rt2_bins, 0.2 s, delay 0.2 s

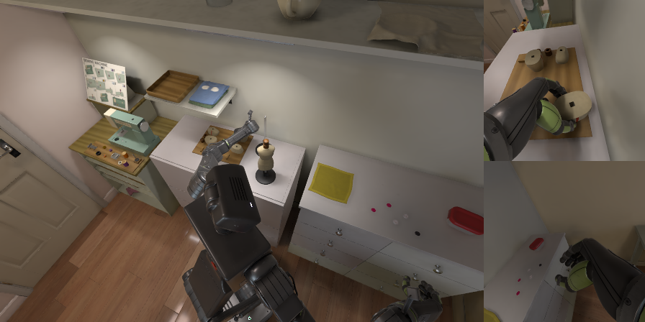R 404 -459 339, 70 42 -58, 51 -86 -1, 27, tips 15 26 124, 21 68 126, 4 68 125, -12 68 121, -28 71 110. L 492 618 49, 38 25 -89, 74 -66 13, 52, tips 15 -13 125, 24 -80 125, 6 -80 125, -10 -40 63, -21 -39 57. Base. Camera -50 -282 1147, 30 53 -80, 82 -57 -7

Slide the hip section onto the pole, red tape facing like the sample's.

0 128 128 128 128 128 128 183 128 128 128 128 128 128 128 128 128 128 128 128 128 128 128 128 126 145 127 128 114 156 128 128 128 128 128 128 128 128 128 128 128 127 128 128 127 128 128 128
